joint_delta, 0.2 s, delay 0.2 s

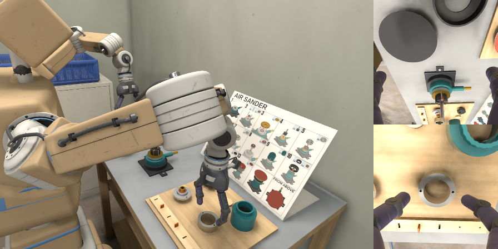R joints 137 47 -135 109 -70 24 -124, 380 -371 60, -1 1 -100, -3 -100 -1, 67, tips 0 -42 146, 0 42 147. L joints 129 36 -106 110 -63 32 -7, 381 154 136, 0 -34 -94, 100 -1 0, 126, tips 0 75 146, 0 -74 147. Torso joints 369. Base. Camera 39 -721 524, 53 74 -41, 83 -56 5

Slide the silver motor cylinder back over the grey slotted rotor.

R486503498509510478499501t500500500i500500500 Lt500500500i500500500 B500500500
